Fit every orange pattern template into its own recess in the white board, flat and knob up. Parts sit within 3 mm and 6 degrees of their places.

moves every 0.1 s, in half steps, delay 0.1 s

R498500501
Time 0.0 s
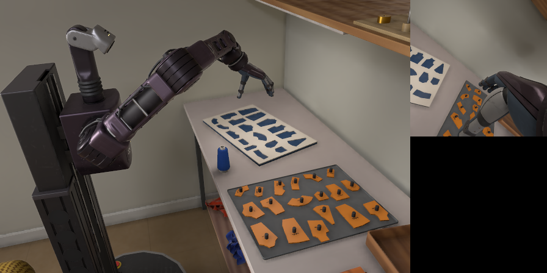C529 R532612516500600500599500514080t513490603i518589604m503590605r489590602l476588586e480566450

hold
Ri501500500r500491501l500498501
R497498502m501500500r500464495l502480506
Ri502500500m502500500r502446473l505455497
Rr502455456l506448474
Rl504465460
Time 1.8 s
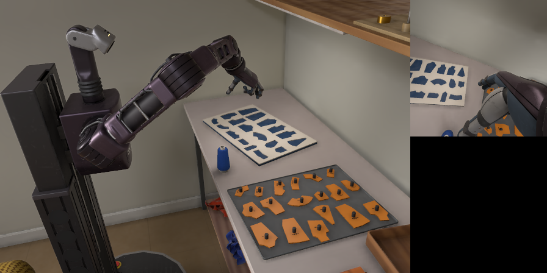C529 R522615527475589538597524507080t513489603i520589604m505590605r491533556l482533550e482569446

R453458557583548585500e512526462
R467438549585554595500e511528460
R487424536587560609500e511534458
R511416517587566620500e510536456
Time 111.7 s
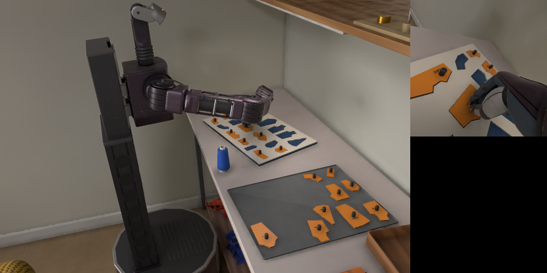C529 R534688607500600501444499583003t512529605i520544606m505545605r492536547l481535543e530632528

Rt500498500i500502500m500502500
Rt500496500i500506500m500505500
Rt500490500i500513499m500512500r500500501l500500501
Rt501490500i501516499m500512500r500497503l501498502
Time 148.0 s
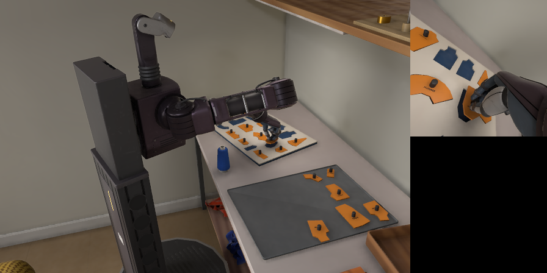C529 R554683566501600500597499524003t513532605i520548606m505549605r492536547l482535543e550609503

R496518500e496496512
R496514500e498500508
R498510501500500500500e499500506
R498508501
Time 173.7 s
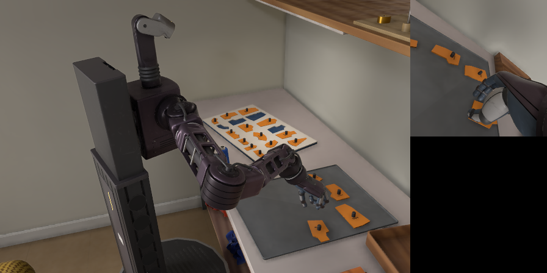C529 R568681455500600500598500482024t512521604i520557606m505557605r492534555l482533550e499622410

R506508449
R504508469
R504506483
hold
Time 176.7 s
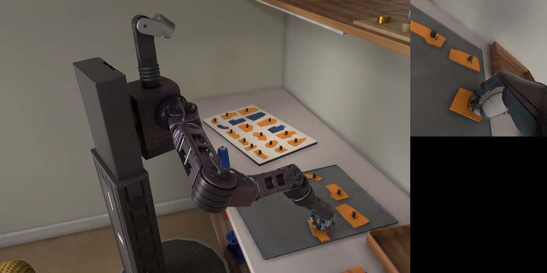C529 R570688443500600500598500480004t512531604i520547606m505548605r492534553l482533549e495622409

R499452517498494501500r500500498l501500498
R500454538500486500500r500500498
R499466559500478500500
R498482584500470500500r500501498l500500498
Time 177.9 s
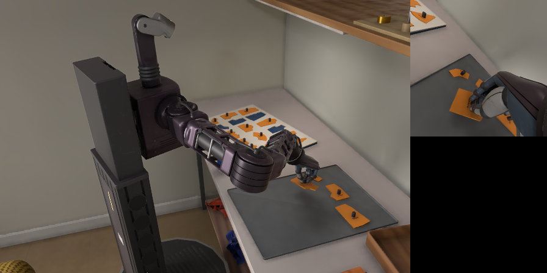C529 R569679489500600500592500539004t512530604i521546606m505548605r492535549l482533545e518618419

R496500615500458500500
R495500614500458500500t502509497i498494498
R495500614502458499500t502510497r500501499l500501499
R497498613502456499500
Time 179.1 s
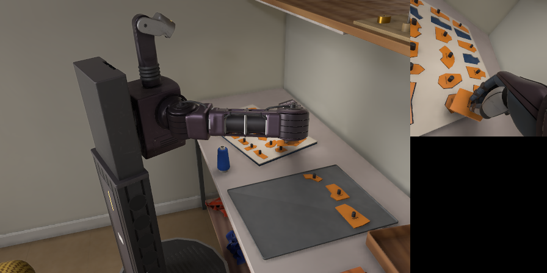C529 R568679556500600500529499596003t512531605i520546606m505547605r492536548l482535543e551616467

R495498614500458500500
R495498614502456499500e498502621
R496500611502458499500
R497498605501460497500
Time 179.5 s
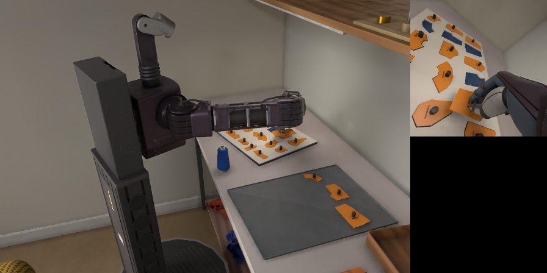C529 R567679578500600500500500600003t512531605i520546606m505547605r492536548l482535543e553617490

R494506596502462499500
R497510578502470499500
R498518558502478499500
R499518536501486497500
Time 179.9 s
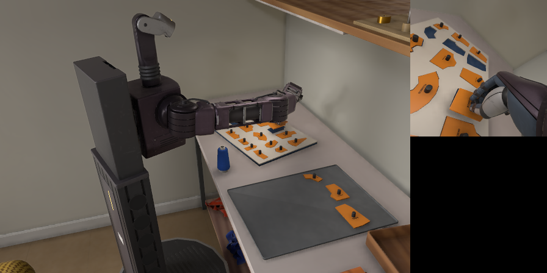C529 R566680596499600501477499597003t512531605i520546606m505547605r492536548l482535543e547624512

R498516520
R500508507499498498500
hold
Rt501509497i498493497r499500499
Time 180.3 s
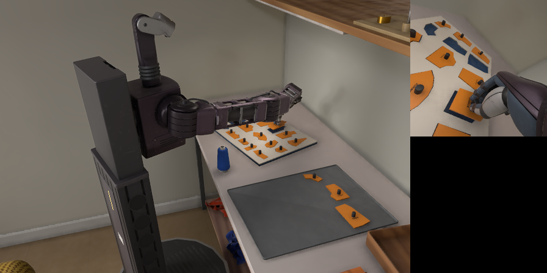C529 R566683599500600501472499596003t512531605i520546606m505547605r492536548l482535543e542628521

R498500501502500499500
hold
hold
R497508499500502504500
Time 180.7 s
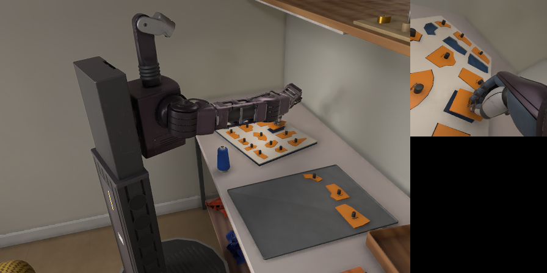C529 R567684599500600501472499596003t512530605i520546606m505547605r491536547l482535543e542628522

R496518498501502509500
R496520498
R497516499
R498512501500502500500
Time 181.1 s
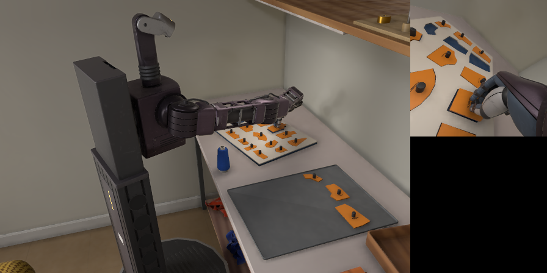C529 R566687599496600502473497596003t512530605i520546605m505547605r491536547l482535543e541630523

R498510501
R497506499
hold
hold
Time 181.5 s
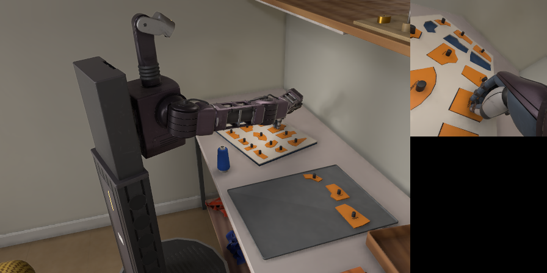C529 R566688599496600502474497597003t512530605i520545605m505547604r491536547l482535543e540632523

hold
Rt501508498i499495499m500498499
Rt500503500i500498500m500499500
Rt500499500i500501500m500501500
Rt500497500i500503500m500503500
Rt500495500i500506500m500505500
Rt501490499i500514499m500511500r500498502l500500501
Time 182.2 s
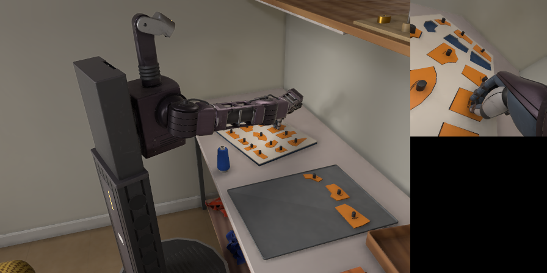C529 R566688599496600502474497597006t512529605i520547606m505548605r491536547l482535543e540632523

Rt501492499i500511499m500508500r500499502l501498505
Rt501493499i500506499r500498506
Rt500499500r500499503l500499502
Rl500500501
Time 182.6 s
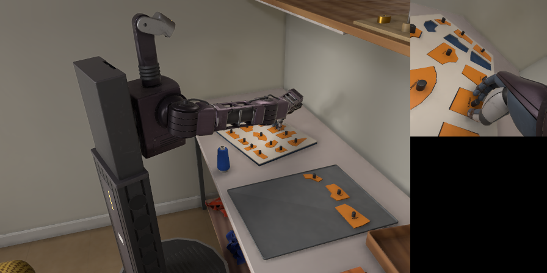C529 R566689599496600502474497597025t512520604i520559605m505557605r491535550l482533547e540632523

Rr500500502l500500501
Rl501499502
R498498501
Rr500500502l501500501
R498496501
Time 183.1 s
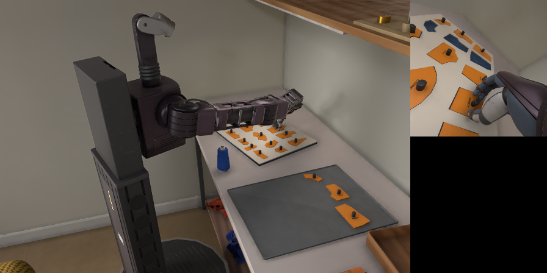C529 R566689599496600502474497597024t512521604i520558605m505558605r491534554l482532549e540632523

R497490499l500501501
R497484499r500500501
R500470493
R501460483
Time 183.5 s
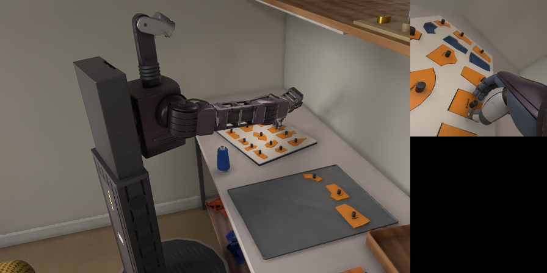C529 R566687599496600502474497597024t512521604i520558605m505558605r491534555l482533550e540631523

R506466461500502500500
R511482439500504500500e540480424
R519492413500504500500e540484402
R520496396500506500500e537484390
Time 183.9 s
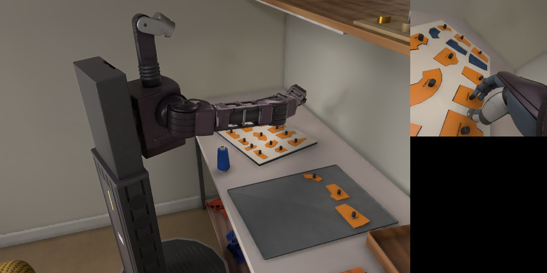C529 R568681590496600502476497597024t512521604i520558605m505558605r491534555l482533550e546627512

R522498385500506500500
R525500381500508500500
R525500381499506498500
R525498381497506499500e499488392
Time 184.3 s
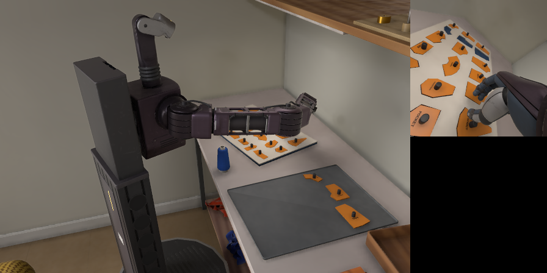C529 R574681565497600502481497598024t512521604i520558605m505558605r491534555l482533550e552625484

R525498381497506499500
R525498381498508501500
R526500380500508500500
R525500381500506500500
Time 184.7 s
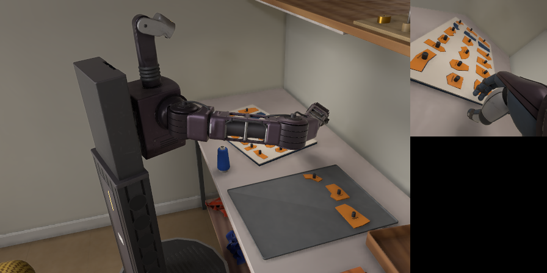C529 R579681544498600502485498599024t512521604i520558605m505558605r491534555l482533550e551623469

R525500381497506499500e475494422
R525498381497506499500e470492425
R525498381499508498500e472492433
R525498381499508498500
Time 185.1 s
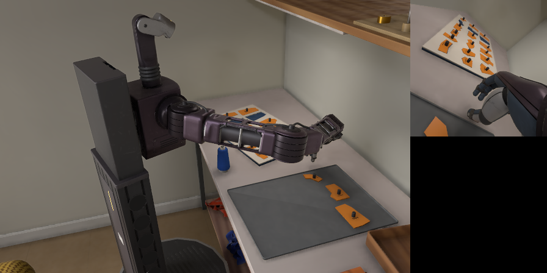C529 R584681520498600501490498599024t512521604i520558605m505558605r491534555l482533550e546623452

R525500381499508498500
R526498383497506499500
R526500383497506499500
R526498380497506499500
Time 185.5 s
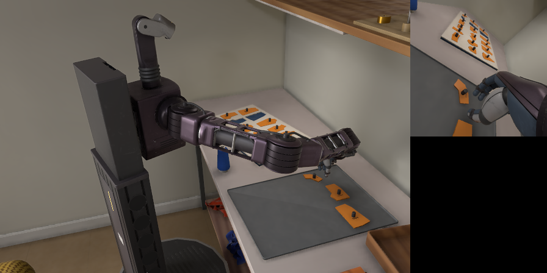C529 R590681497499600501494499600024t512521604i520558605m505558605r491534555l482533550e540622441

R526500380500508500500
R526498383500508500500
R523500389499506498500e493496493
R521502397497506499500
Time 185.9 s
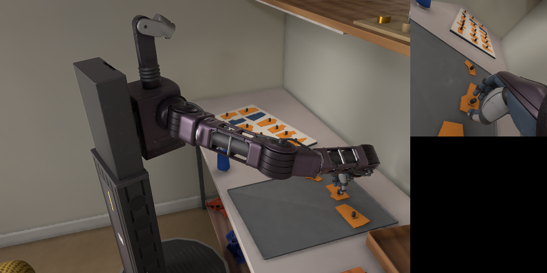C529 R595681473499600501500499600024t512521604i520558605m505558605r491534555l482533550e536622435

R518504416497506499500
R514506435
R509506457
R505506474499502498500
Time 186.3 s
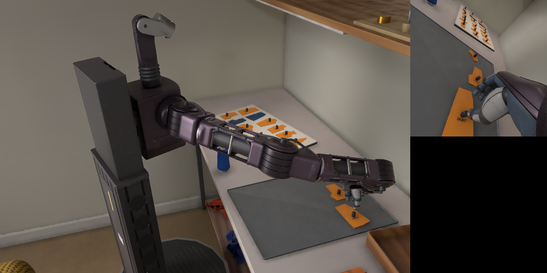C529 R599682457500600501503499600024t512521604i520558605m505558605r491534555l482533550e537623437

R501504490
hold
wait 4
R496498500
hold
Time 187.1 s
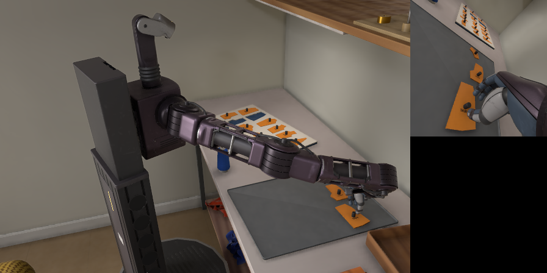C529 R599683454500600500503500600024t512521604i520558605m505558605r491534555l482533550e537624438

hold
R498498501
hold
R498500501
R497514502
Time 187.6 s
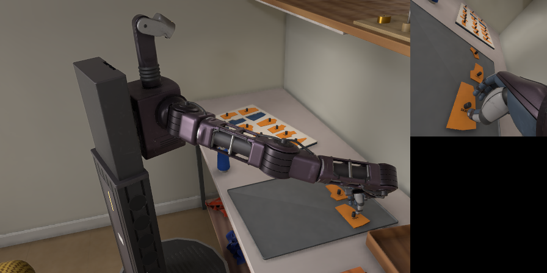C529 R599683454500600500503500600024t512521604i520558605m505558605r491534555l482533550e537624438

R497528502
R497530502
R498524501t500505500i500496500m501496500
R498514504
